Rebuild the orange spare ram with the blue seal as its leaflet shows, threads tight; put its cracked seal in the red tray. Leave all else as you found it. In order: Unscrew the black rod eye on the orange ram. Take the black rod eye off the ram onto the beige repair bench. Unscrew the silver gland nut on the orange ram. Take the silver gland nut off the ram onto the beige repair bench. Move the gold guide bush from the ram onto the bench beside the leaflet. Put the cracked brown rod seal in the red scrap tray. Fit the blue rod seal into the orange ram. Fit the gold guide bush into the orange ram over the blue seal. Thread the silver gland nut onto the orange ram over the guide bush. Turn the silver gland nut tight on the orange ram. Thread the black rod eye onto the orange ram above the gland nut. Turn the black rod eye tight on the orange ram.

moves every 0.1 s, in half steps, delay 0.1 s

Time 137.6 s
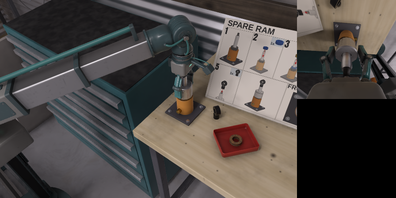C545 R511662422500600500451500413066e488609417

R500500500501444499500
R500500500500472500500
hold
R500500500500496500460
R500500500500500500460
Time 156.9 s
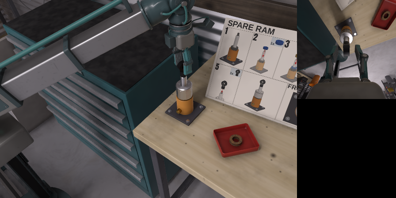C545 R511636422500600500542500409049e488586417

R500500500500374500500
R500500500500358500500
R500500500500352500500
R500500500500350500500
R500500500500350500500
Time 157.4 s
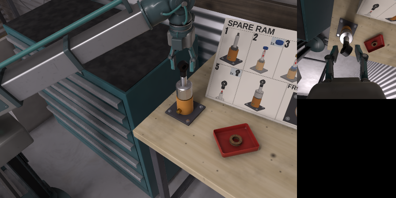C545 R511636422500600500597500474049e488586416

R500500500500348500500
R500500500500348500500
R500500500500348500500
R500500500500350500500
R500500500500350500500
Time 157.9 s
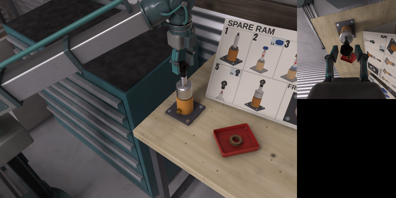C545 R511636422500600500571500571049e488586416

R500500500500350500500
R500500500500348500500
R500500500500348500500
R500500500499348499500
R500500500499350499500
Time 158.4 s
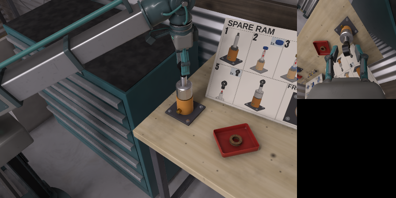C545 R511636422500600500474499597049e488586416

R500500500500350500500
R500500500500350500500
R500500500500348500500
R500500500500348500500
R500500500500354500500
